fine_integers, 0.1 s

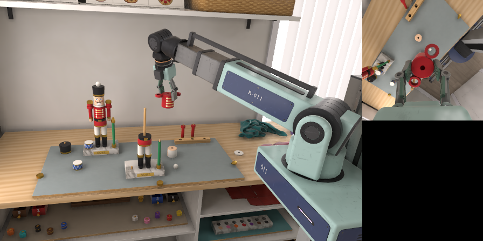R 361 -512 342, -19 -18 -97, -67 74 0, 50. Base. Camera 585 594 705, -23 -89 -38, -97 23 6
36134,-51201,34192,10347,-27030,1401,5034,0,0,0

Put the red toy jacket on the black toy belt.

42736,-48580,38114,8576,-27667,1081,4052,0,0,0
